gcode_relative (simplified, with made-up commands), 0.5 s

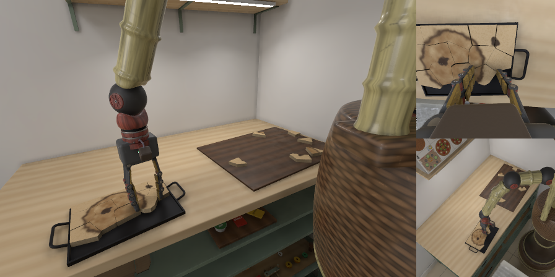R 234 566 38, 0 0 -100, 53 -85 0, 57. Base. Camera -232 392 385, 93 -1 -36, -3 -100 -5

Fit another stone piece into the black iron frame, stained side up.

G91 G1 X0.0 Y0.0 Z0.0 A0.0 B0.0 C-0.2 S71.7
